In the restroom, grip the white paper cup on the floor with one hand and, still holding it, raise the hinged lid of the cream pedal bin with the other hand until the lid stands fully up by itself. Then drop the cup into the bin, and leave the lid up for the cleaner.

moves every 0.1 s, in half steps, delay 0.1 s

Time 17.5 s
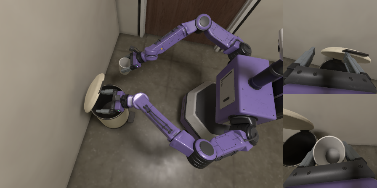C568 R477716388419558498498500600079e593665428 L450688315405530509509500600094e564660252

L381464497502490540500
L409480497501492532500
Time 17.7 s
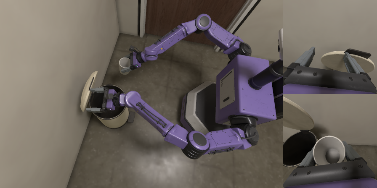C568 R477717388419558498498500600079e593665428 L438683316402517506506500600094e560664260

L431490494500494524500
L441496495502494522500
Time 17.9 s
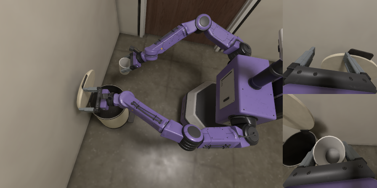C568 R477716388419558498498500600079e593665428 L431681315400509504504500600094e558669268

L445498495502494520500
L461502496502496516500
